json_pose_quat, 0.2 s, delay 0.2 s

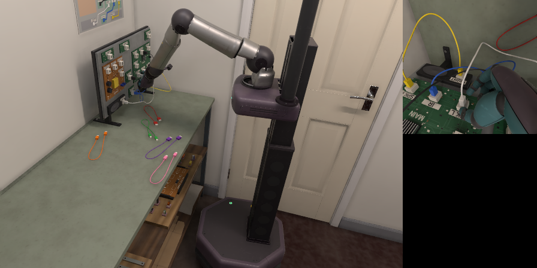R 678 -290 1019, 70 -71 -3, -9 -4 -100, 13, tips 15 27 124, 15 67 126, 6 43 72, -10 41 62, -22 40 56. Base. Camera 144 1252 1667, 9 -84 -53, -99 -15 7
{"arm": {"position": [0.678, -0.290, 1.019], "rotation": [0.236, -0.303, 0.652, -0.654], "gripper": 0.013, "thumb": [0.015, 0.027, 0.124], "index": [0.015, 0.067, 0.126], "middle": [0.006, 0.043, 0.072], "ring": [-0.010, 0.041, 0.062], "little": [-0.022, 0.040, 0.056]}, "base": [0.000, 0.000, 0.000]}

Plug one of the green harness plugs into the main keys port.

{"arm": {"position": [0.640, -0.259, 1.020], "thumb": [0.015, 0.026, 0.124], "index": [0.015, 0.067, 0.125], "middle": [0.006, 0.043, 0.073], "ring": [-0.010, 0.041, 0.065], "little": [-0.022, 0.040, 0.058]}}
